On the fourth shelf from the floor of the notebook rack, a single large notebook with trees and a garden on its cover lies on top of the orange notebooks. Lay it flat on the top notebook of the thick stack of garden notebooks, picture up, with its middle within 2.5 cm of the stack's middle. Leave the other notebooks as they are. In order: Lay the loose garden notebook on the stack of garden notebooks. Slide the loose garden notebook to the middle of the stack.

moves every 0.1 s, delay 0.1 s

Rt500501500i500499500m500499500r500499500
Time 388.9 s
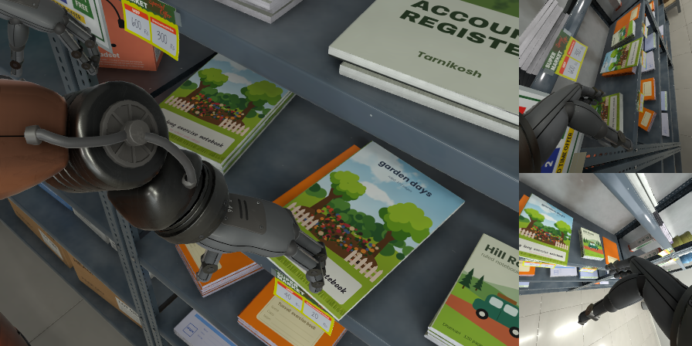C547 R498610321501600500599499510080t513490603i518589604m503590605r489590602e417532273 L429612401499600500400499490081t513510603i518411604m503411605r489410602e342537368

R500503501502498500500t500512501i500488501m500488500r500488500
R500507504505494500500t500511501i500486501
R501512506509491499500t500514500i500487500m500488500r500489500
R501516509512488497500t500512500i500489500m500488500r500489500
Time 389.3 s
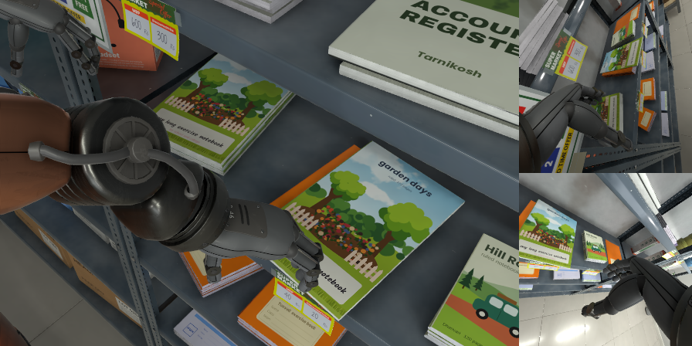C547 R498613323501600507598498518062t513502604i518575605m503578605r490578602e419533272 L429612401499600500400499490081t513510603i518411604m503411605r489410602e342537368

R502520511513487495500t500513500i500488500m500488500r500488500
R502522512513487494500t500513500i500488500m500488500r500488500
R501524513513488493500t500511500i500490500m500488500r500488500
R500525514513488491500t501510499i500495499m500497499r500493500e503507539
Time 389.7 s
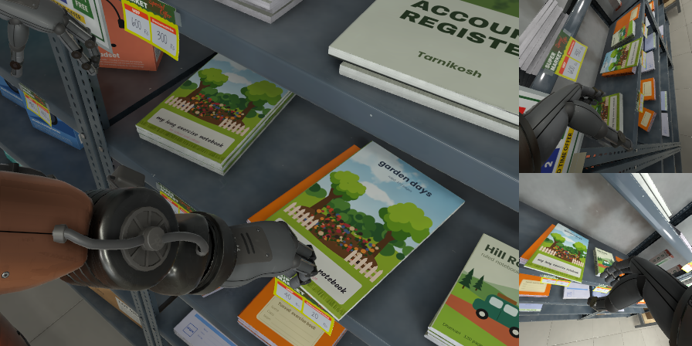C547 R498623329505596526593485535032t513517604i518561605m503563605r490563602e422534276 L429612401499600500400499490081t513510603i518411604m503411605r489410602e342537368

R499524515513489489500t500502500i500497500m500495500r500495500
R500524515512491486500t500503499i500497499m500498499
R500525515510493484500t501517495i500489497m500493498
R501525514509494483500t500501500i500499500m500499500
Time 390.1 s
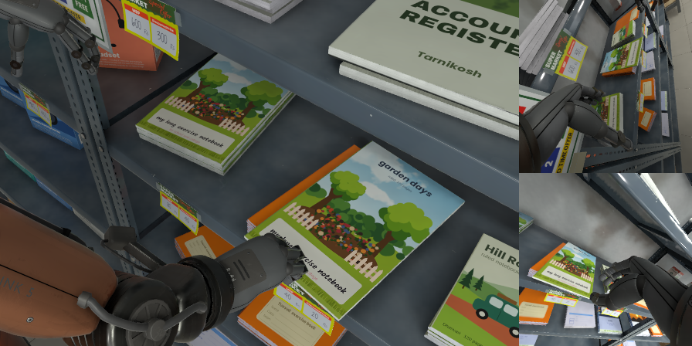C547 R498632335516590542584465543023t513522604i518557605m503559605r490558602e424539289 L429612401499600500400499490081t513510603i518411604m503411605r489410602e342537368

R500524514507495483500t501510497i500495499m500497499
R499524514506497482500t499491503i500506502m500502502
R498523514506498481500t499493502m500501501
R498522513505498481500
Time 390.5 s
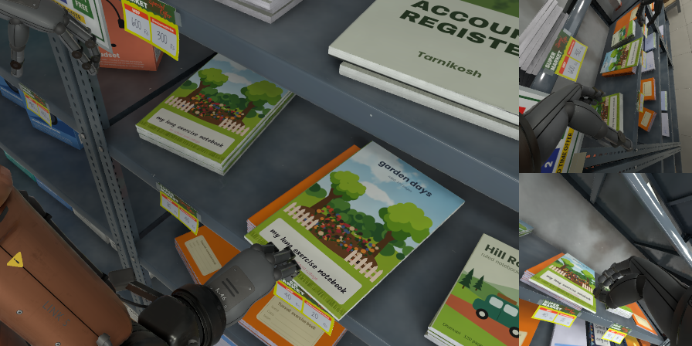C547 R498642341535578551569441543016t513527603i518555605m503557605r490558602e432552305 L429612401499600500400499490081t513510603i518411604m503411605r489410602e342537368

R499520512504499481500
R499519511504500480500
R499517509504501482500
R499514507503501486500
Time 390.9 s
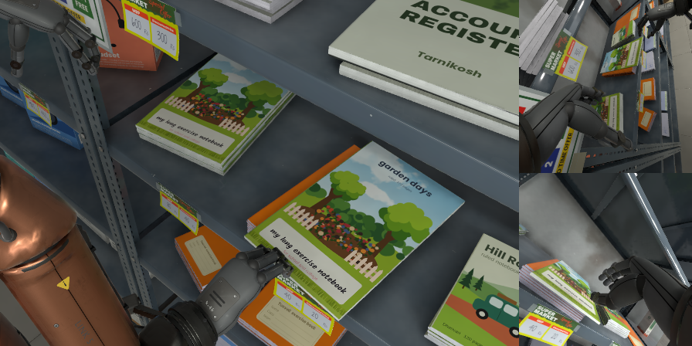C547 R498650346554562556548422540023t512522604i518558605m503557605r490558602e438569316 L429612401499600500400499490081t513510603i518411604m503411605r489410602e342537368

R499508505502501491500
R499503502
Re498503503
hold
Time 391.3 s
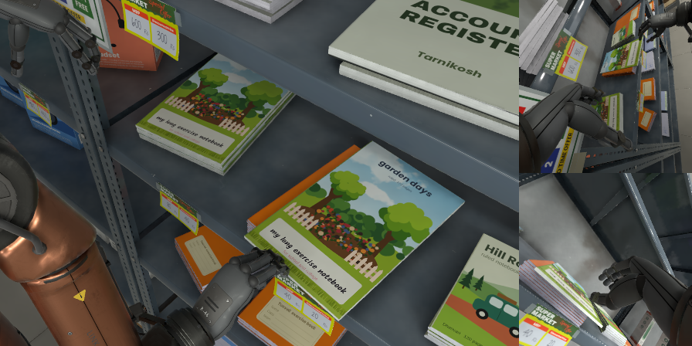C547 R498653348562554557540416537023t512522604i518558605m503557605r490558602e440578320 L429612401499600500400499490081t513510603i518411604m503411605r489410602e342537368

hold
hold
hold
R501512503504499495500
R502524506509499490500
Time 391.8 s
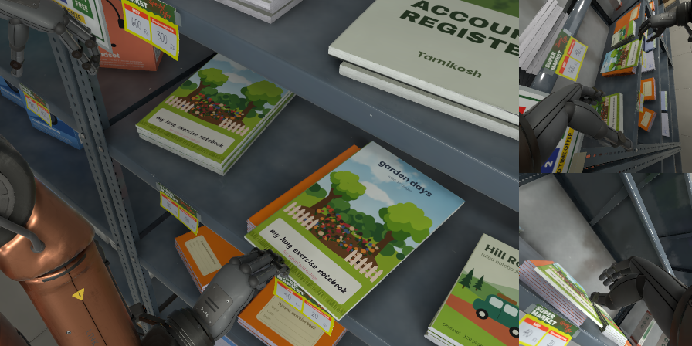C547 R498653348561554557540416537023t512522604i518558605m503557605r490558602e440578321 L429612401499600500400499490081t513510603i518411604m503411605r489410602e342537368

R506531508511500489500
R511528509510501490500
R513520511507500492500
R513511513504500495500
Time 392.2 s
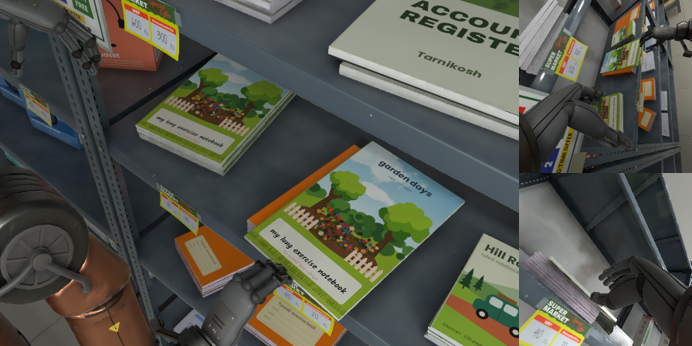C547 R501663351568537564527407525023t512521604i518558605m503557605r490558602e446598322 L429612401499600500400499490081t513510603i518411604m503411605r489410602e342537368

R514504514502500498500
R514501514
R511499511
R508497507
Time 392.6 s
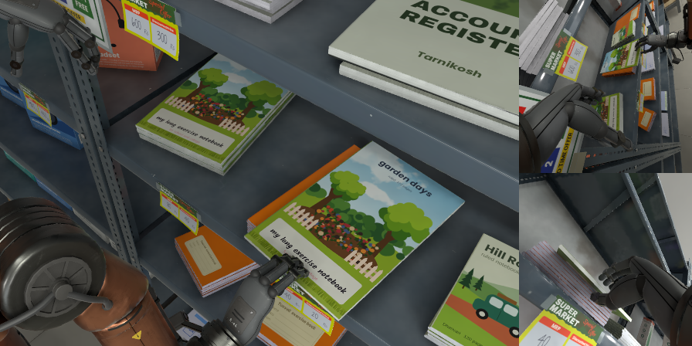C547 R507666357569531565522405521023t512521604i518558605m503557605r490558602e447606321 L429612401499600500400499490081t513510603i518411604m503411605r489410602e342537368

R504497503
hold
R500499500
hold
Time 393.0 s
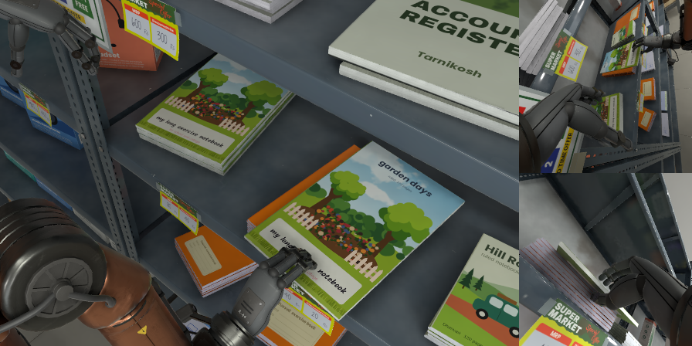C547 R509665359569531565522405521023t512521604i518558605m503557605r490558602e447606321 L429612401499600500400499490081t513510603i518411604m503411605r489410602e342537368

Rt500506500i500495500m500495500r500494500
hold
Ri500494500m500495500r500494500
Rt501500500i500494500m500495500r500494500
Ri500494500m500495500r500494500
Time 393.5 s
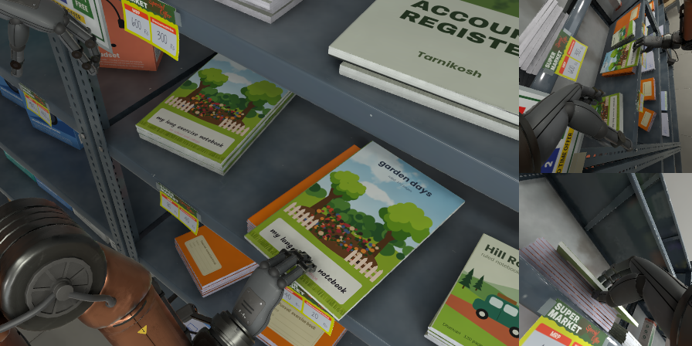C547 R510666359569531565522405521013t512525605i518551606m503551605r489551603e447605321 L429612401499600500400499490081t513510603i518411604m503411605r489410602e342537368

Ri500494500m500495500r500494500
Ri500494500m500495500r500494500
Ri500494500m500495500
Rt500503499i500497499m500499499r500497499
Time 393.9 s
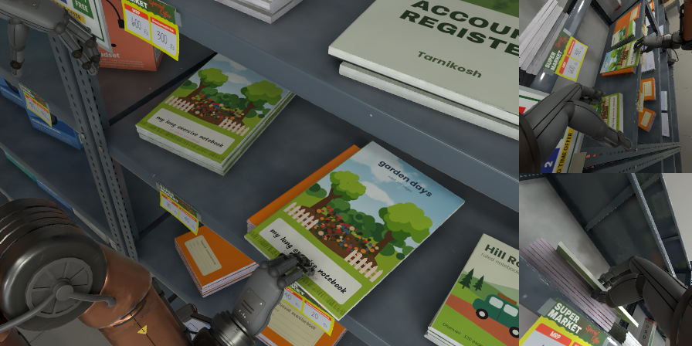C547 R510665359569531565522405521007t513525605i518545606m503545606r489544603e447605321 L429612401499600500400499490081t513510603i518411604m503411605r489410602e342537368

Rt501513497i499493497m500497498r500495499
Rt503527489i499487493m500494496
Rt505538479i498480488m501490494r501495497
R499499499t505538478i500479487m501492495r502493497
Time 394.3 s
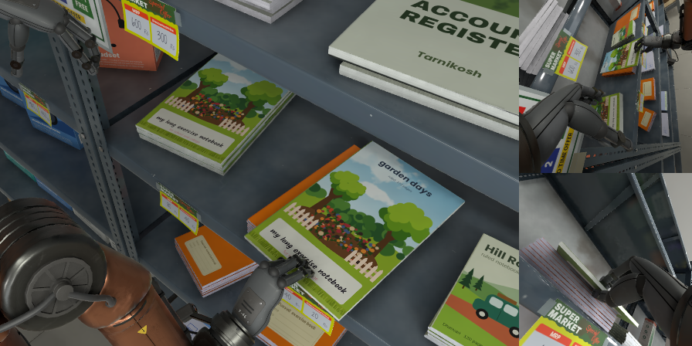C547 R510665359569531565522405521002t512527604i515542605m503543604r489542603e447605321 L429612401499600500400499490081t513510603i518411604m503411605r489410602e342537368

R498495498501500498500m500491496
R497490497502500495500t505536479i499479488r501494497
R497482497504500491500m501491495r501493496
R497473498506500486500
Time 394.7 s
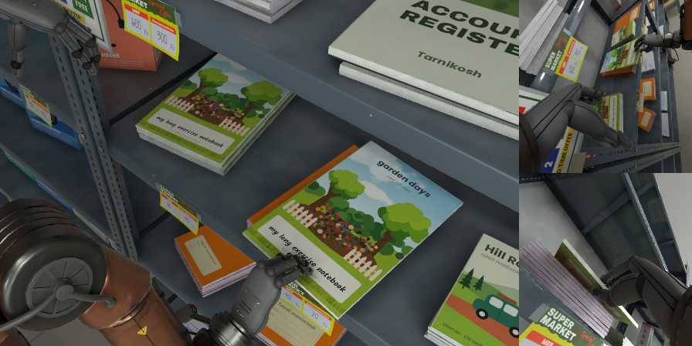C547 R509661358571523566514403518001t513529604i517542605m502542604r489541602e447605321 L429612401499600500400499490081t513510603i518411604m503411605r489410602e342537368

R498467500507499484500
R498466501507499484500e494501507
R498468502507499484500t503533481i498477486m499491494e476510525
R495471505507498485500e465521531
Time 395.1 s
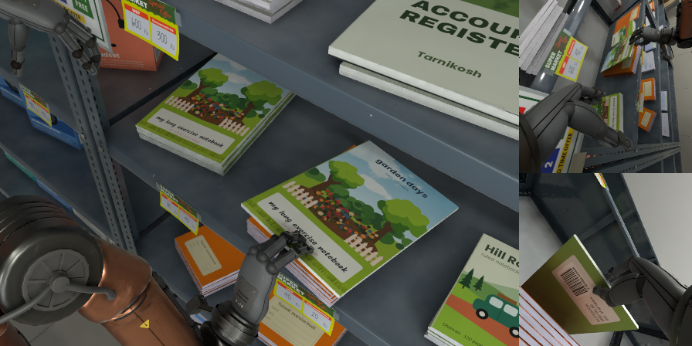C547 R508647359573499569491401509000t515532602i518544606m505543604r489541602e443607325 L429612401499600500400499490081t513510603i518411604m503411605r489410602e342537368

R491477510505498488500t501531483i498475485m499490494e471519524
R490482511504499492500e481508514
R494492506503500496500e492506506
hold
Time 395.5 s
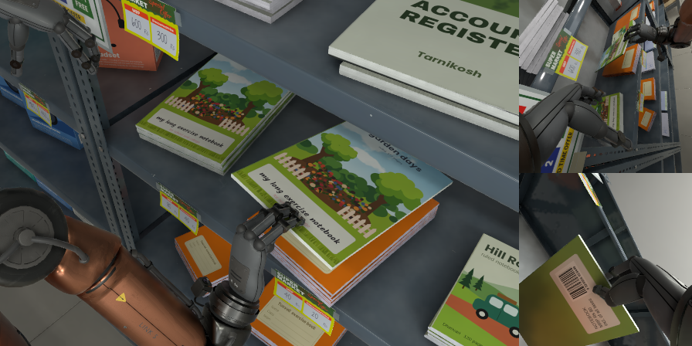C547 R505639363570487570479402504000t516532602i517545606m502542604r489540601e434611333 L429612402499600500400499490081t513510603i518411604m503411605r489410602e342537368

hold
R500499500501500499500
Rt499531483i498474485 L499499500
R498499501
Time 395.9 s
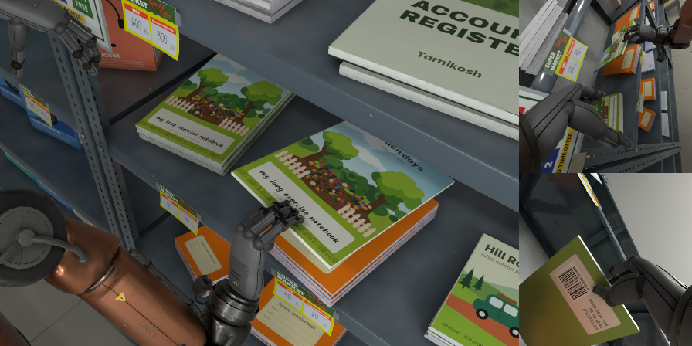C547 R505640363570487570479402503000t516532603i517545606m502542604r489540601e434612333 L429612401499600500400499490081t513510603i518411604m503411605r489410602e342537368

R492499509501499499500
R484499520501497499500
R476499530501496499500
R471499536501495499500t498531483m502490494
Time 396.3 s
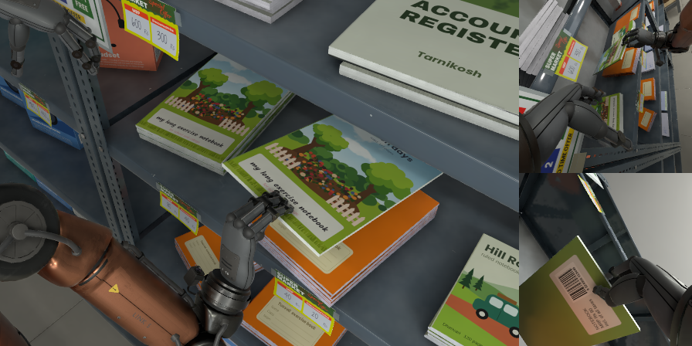C547 R499640371568486572478402502000t515532603i517545606m502542604r489540601e430611335 L429612401499600500400499490081t513510603i518411604m503411605r489410602e342537368

R470500538501494499500
R470500538501494499500
R470501538500495499500
R470502538500495499500e477505509
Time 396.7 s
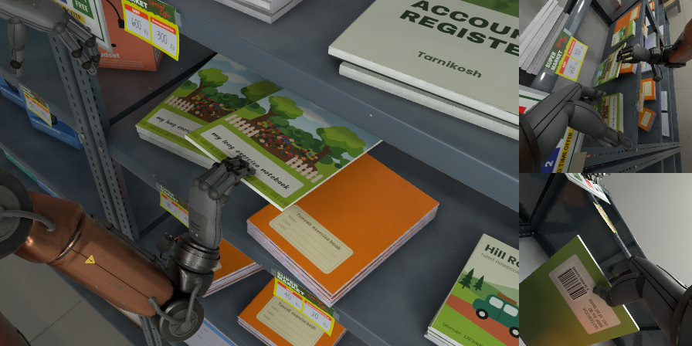C547 R486640387562486577478402500000t515532603i517545606m504542604r489540601e421611340 L429612401499600500400499490081t513510603i518411604m503411605r489410602e342537368

R470503538501494499500t498530484r502494497
R470503537501494499500
R470505537501495499500
R470506537500495500500
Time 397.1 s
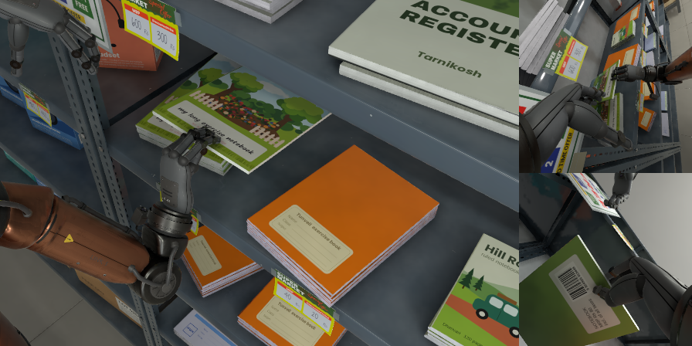C547 R473642404555486582477403498000t515531603i517545606m504542604r490540602e413615342 L429612401499600500400499490081t513510603i518411604m503411605r489410602e342537368

R471507537500494500500t497530484r500495497
R471508536501494499500e495517498
R477508529501496499500e500516497
R485507520501497500500e503512496
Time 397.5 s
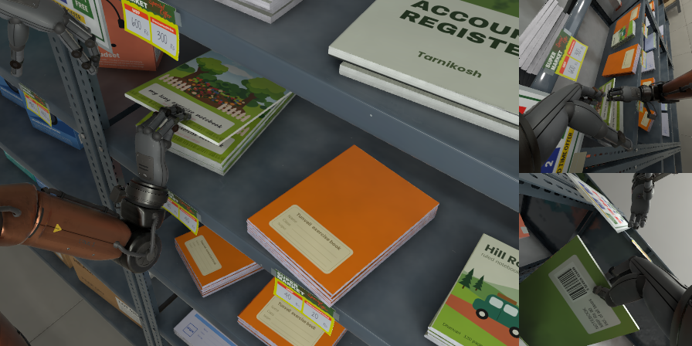C547 R461646419549486586478403497000t515531603i517545606m504542604r489540602e411622342 L429612402499600500400499490081t513510603i518411604m503411605r489410602e342538367

R493512509500498500500e506512496 Le500498501
R498517501499500501500e505512494
R499519498496501506500t496530484m500489493r502494497e499502499
R498519497492501511500
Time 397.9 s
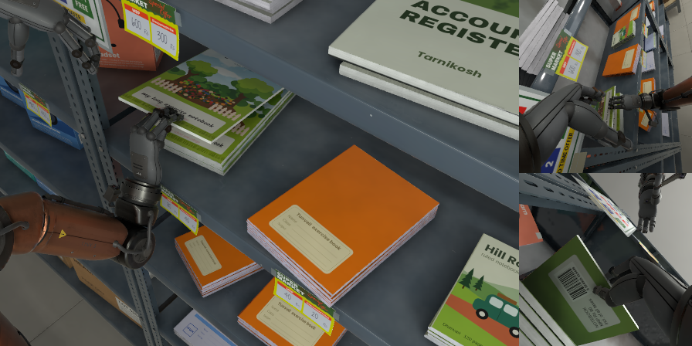C547 R459652421549489586480402499000t515531603i517544606m504543604r489540602e412625341 L429612401499600500400499490081t513510603i518411604m503411605r489410602e341538367

R497518498490502513500
R498521497489502514500i498477487m499489493e501480502
R499519498489501514500e509477499
R500515499490500514500t499534482i498479488e511477498
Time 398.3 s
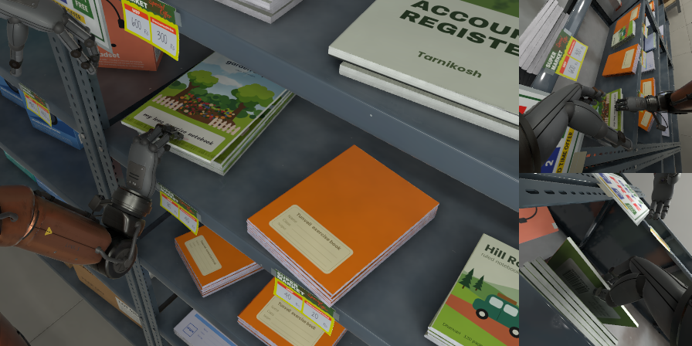C547 R459662420551515585502401516000t512528604i517541605m505541603r490540602e412617343 L429612401499600500400499490081t513510603i518411604m503411605r489410602e342537368

R499512500491500512500e506483500
R499507500493500508500
R499505500495500505500t500536481i498481490m500491495r500495497
hold
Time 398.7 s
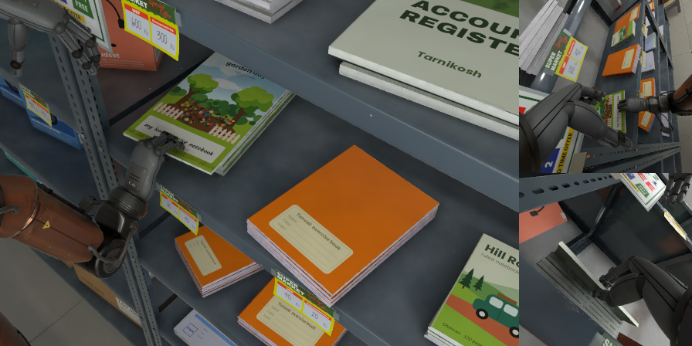C547 R459666420549529582514404525001t511527604i517541605m504542603r490541602e414612343 L429612401499600500400499490081t513510603i518411604m503411605r489410602e342537368

hold
hold
Rt501529487i498485492m502491495r501495498
Rt500510497i500495498m501497499r501498499
Rt500499500i500501500m500501500r500501500
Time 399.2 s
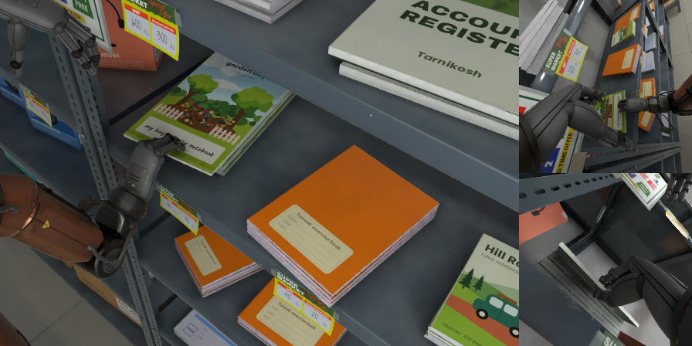C547 R459666420549529582514404525003t511526604i518541605m501542604r489541602e414612343 L429612401499600500400499490081t513510603i518411604m503411605r489410602e342537368

Rt500497500i499503500m500503500r500504500
Rt500496500i500505500m499506500r500505500
R500500500t501493499i500513499m500511500r500512500
Rt501498500i500515499m500510501r501509500
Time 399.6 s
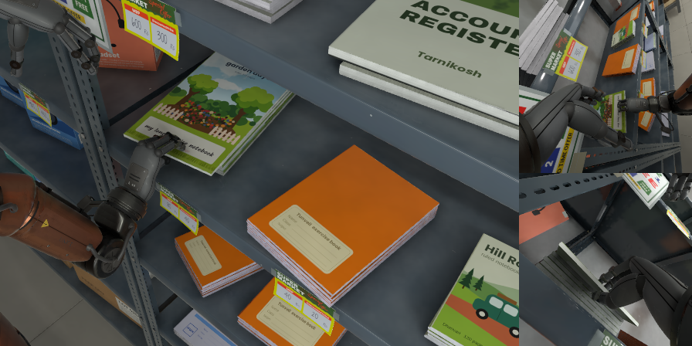C547 R459666420548531582515405526010t511523604i518546605m501547604r489546602e414611343 L429612401499600500400499490081t513510603i518411604m503411605r489410602e342537368

Rt501501500i500509500r500505500
R499500498i500502501m502502501r500504500
R495502492t501502500m502501501
R491504485
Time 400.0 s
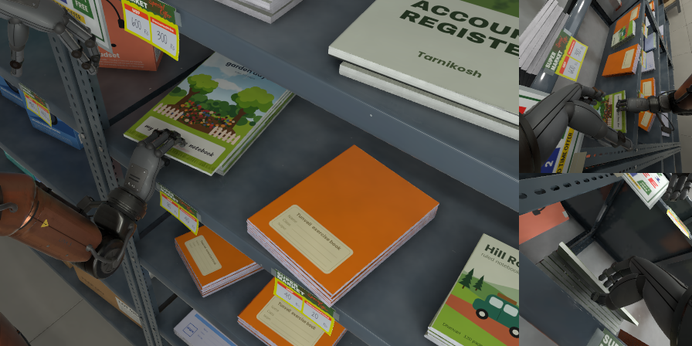C547 R458667419548531582515405527020t512523604i518556605m503555605r489555602e413611343 L429612401499600500400499490081t513510603i518411604m503411605r489410602e342537368

R491501485
R493495489
R496490496
R500489502
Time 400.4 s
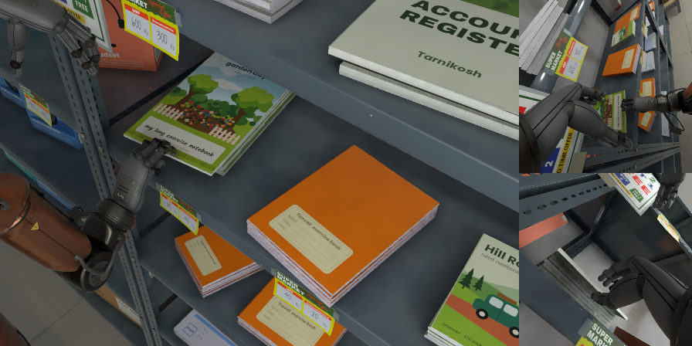C547 R455665414548531582515405527020t512523604i518556606m503556605r489556602e412607343 L429612401499600500400499490081t513510603i518411604m503411605r489410602e342537368

R506492511
R510497516
R511499516
R509500514
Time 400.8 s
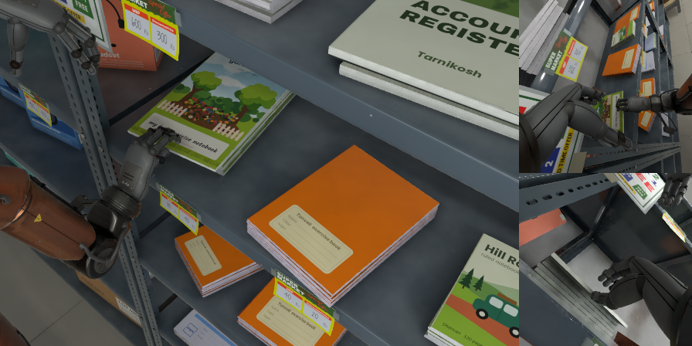C547 R458663420548531582515405527020t512523604i518556606m503556605r489556602e414608343 L429612401499600500400499490081t513510603i518411604m503411605r489410602e342537368

R505499509
hold
hold
hold
R495497492498500502500t501487501i500512500m500512500r500512500
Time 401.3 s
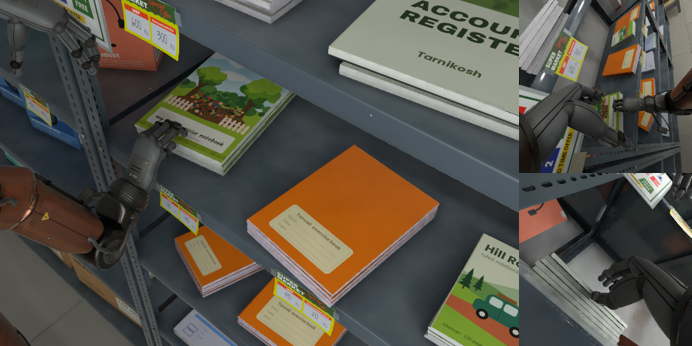C547 R459663422548531582515405527020t512523604i518556606m503556605r489556602e414609343 L429612401499600500400499490081t513510603i518411604m503411605r489410602e342537368

R490494483494500504500t501472500i500524500m500520501r500523501
R485488476490500506500t500467498i500531499m500528501r501527501
R483483473486499508500t500478497m500523499r501520500
R485481476486499508500t500490498m500515498r500511499
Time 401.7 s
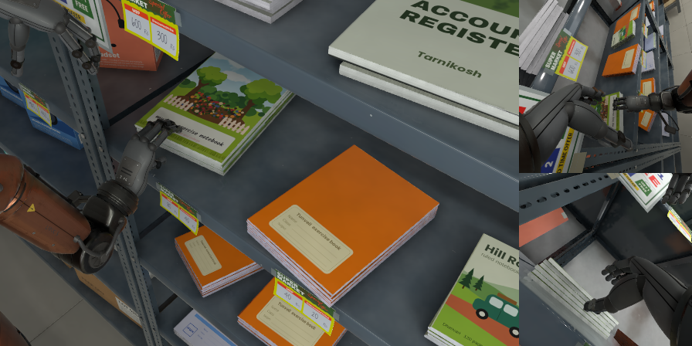C547 R456661416547540579520408534065t513499605i518579606m503575607r489577603e412598343 L429612401499600500400499490081t513510603i518411604m503411605r489410602e342537368

R489482483488500507500r500507499
R494489491492500505500
R498496497497500502500
hold
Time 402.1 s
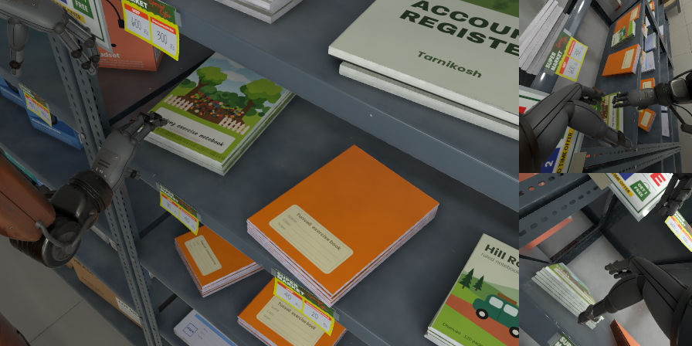C547 R451655408541558571529418550080t513489603i518587605m503590605r490590602e410579339 L429612401499600500400499490081t513510603i518411604m503411605r489410602e342537368

hold
hold
hold
hold
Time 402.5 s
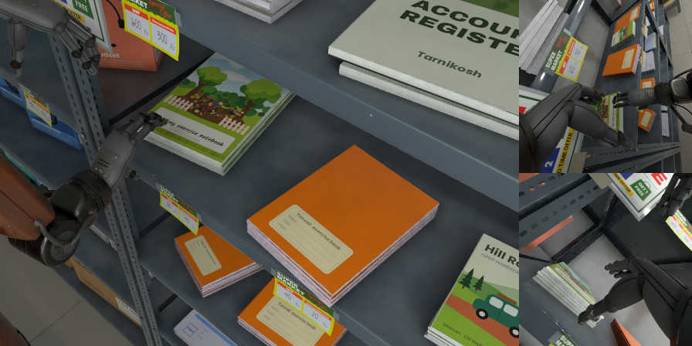C547 R451655408541557571529418549080t513489603i518587605m503590605r490590602e410579339 L429612401499600500400499490081t513510603i518411604m503411605r489410602e342537368

hold
hold
hold
hold
